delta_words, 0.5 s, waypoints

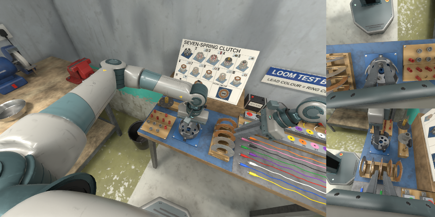R 346 514 318, -45 87 21, 43 0 90, 18. L 131 582 368, 0 100 0, -94 0 34, 19. Base. Camera 632, 0 74 68, 100 0 0

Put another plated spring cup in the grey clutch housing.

R right 1 tipaway 0 L down 3 tipaway 0 open 15 B499500500
